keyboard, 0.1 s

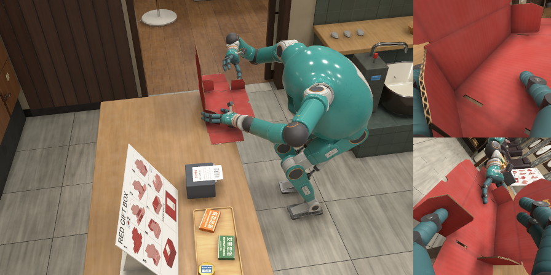R 91 1118 1780, -3 32 -95, -55 -80 -25, 98, tips 0 -57 145, 12 58 146, -12 57 146. L -13 1191 1558, -68 24 70, 74 23 64, 106, tips 0 62 145, 12 -61 146, -12 -61 147. Base. Camera 1218, -3 65 76, 100 4 0

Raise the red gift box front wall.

R> d5 f1 w10 k3 j2
